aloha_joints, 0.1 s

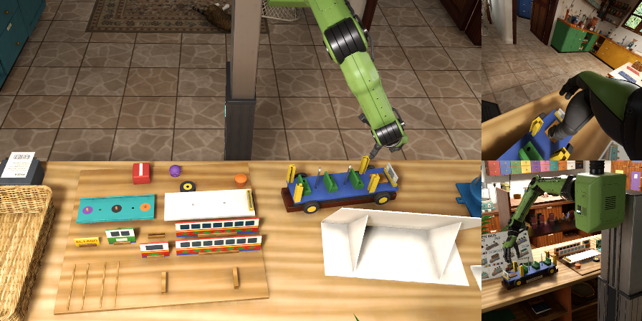R joints -57 93 83 37 72, 319 -461 185, -7 21 -98, 83 56 6, 72, tips 15 3 124, 24 90 125, 6 90 125, -10 40 66. Torso joints 920. Base. Camera -208 -1474 1172, 5 70 -72, 100 -3 4
[-1.003, 1.630, 1.450, 0.651, 1.257, 0.75, 0.015, 0.003, 0.124, 0.024, 0.090, 0.125, 0.006, 0.090, 0.125, -0.010, 0.040, 0.066, 0.920, 0.000, 0.000, 0.000]

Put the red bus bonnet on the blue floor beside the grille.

[-1.025, 1.575, 1.416, 0.832, 1.373, 0.75, 0.015, 0.003, 0.124, 0.024, 0.090, 0.125, 0.006, 0.090, 0.125, -0.010, 0.040, 0.066, 0.921, 0.000, 0.000, 0.000]
